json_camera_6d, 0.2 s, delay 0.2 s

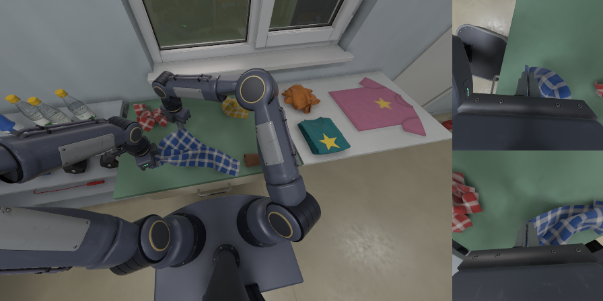R -211 -112 701, -5 47 88, 90 40 -17, 2. L -290 53 607, -5 48 88, -42 -81 41, 2. Base. Head -10 60. Camera 1431, 0 -50 -87
{"right": {"position": [-0.211, -0.112, 0.701], "rotation": [0.434, -0.782, 0.448, 0.899, 0.405, -0.166], "gripper": 0.002}, "left": {"position": [-0.290, 0.053, 0.607], "rotation": [-0.905, 0.351, -0.242, -0.423, -0.806, 0.414], "gripper": 0.002}, "base": [0.000, 0.000, 0.000], "head": [-0.178, 1.051]}

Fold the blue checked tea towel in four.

{"right": {"position": [-0.188, -0.158, 0.652], "rotation": [0.544, -0.727, 0.419, 0.832, 0.532, -0.157], "gripper": 0.002}, "left": {"position": [-0.294, -0.004, 0.564], "rotation": [-0.967, 0.163, -0.197, -0.231, -0.886, 0.401], "gripper": 0.000}, "base": [0.000, 0.000, 0.000], "head": [-0.178, 1.051]}
